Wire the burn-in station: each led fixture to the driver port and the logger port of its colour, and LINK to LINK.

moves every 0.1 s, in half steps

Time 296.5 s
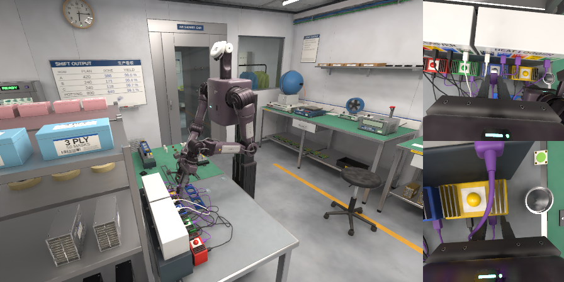C522 R450695508477597489456500590030e475619601 L463652470464591479455502589016e557624528

hold
R504492502
R504480504
R504468515 L498500508
R500458531 L494502517501502498500
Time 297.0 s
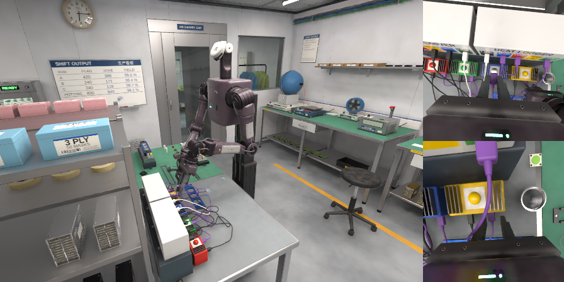C522 R450690510477597489456500590030e475619604 L463652471464591480455502589016e558624528

R492450547 L487506531502502496500
R482450558497498501500 L476512548503500495500
R474444556494498499500 L469518563506500492500
R467430548487498498500 L465522570507502490500
R460424545487498500500 L462524573507502490500
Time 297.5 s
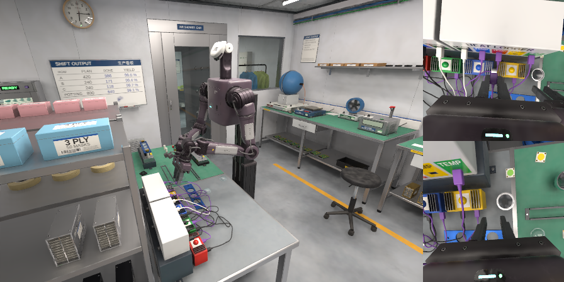C522 R443673524477596481455507589030e480623619 L455657486471594484456502590016e557624517

R455426549489500504500 L459528569506500492500
R451430554490500506500 L456530552505500494500
R448436559492500507500 L457534528504500496500
R446440560495502511500 L463530511
R443444561496502512500 L475520501
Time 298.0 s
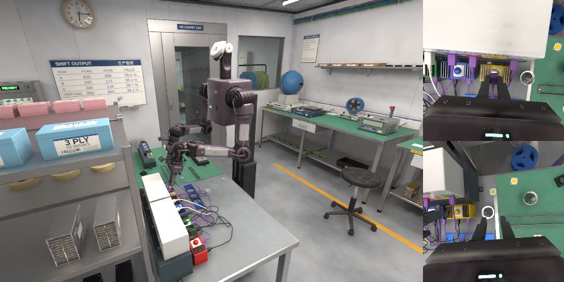C522 R429654540471592474455510588030e490624627 L443666495476596488456501590016e546625513

R446450560496500512500 L487510496
R450454556496502512500
R461464543499502511500
R477476529
R488486516500500504500 L502500501
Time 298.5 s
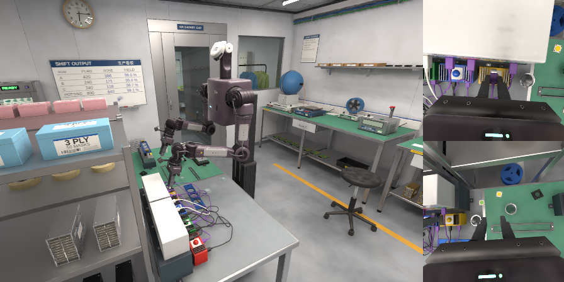C522 R418645552463589472454509589030e497625626 L442667495475596488456500590016e545625513

R495494506499500502500
hold
hold
hold
L502498501
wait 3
R503500499
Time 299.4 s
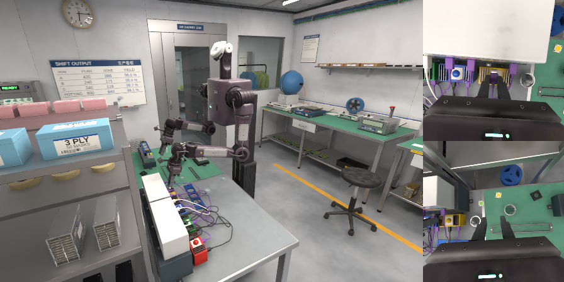C522 R417644552463589472454508588030e497625626 L442667494475596488456500590016e545625513

R504500497 L503498499
hold
hold
hold
L496500494501500498500
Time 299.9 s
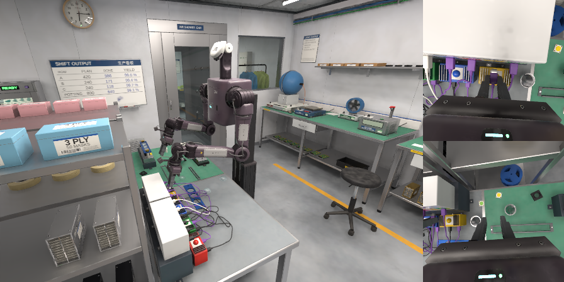C522 R417645552463589472454508588030e497625626 L442667494476596488456500590016e545625513

L492500489
L487500489
R502498501 L487500491
L487498491
L487498494
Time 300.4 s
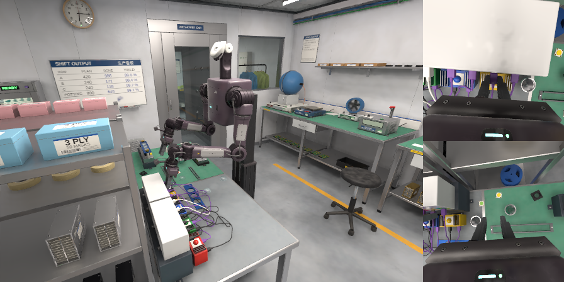C522 R417644552463589472454508588030e497625626 L438667491476596488456500590016e540624513

L484498492499500502500
L478500489498500504500
L478500487
L476500486499500506500
L476500486
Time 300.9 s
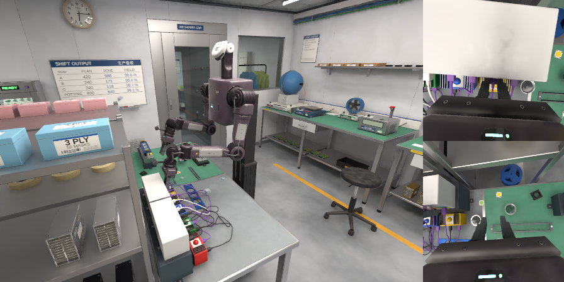C522 R419644552463588472454509588030e496625626 L437667491477597489456500590016e536624514

hold
hold
L483500489497500505500
L492500494
L498498499498500504500
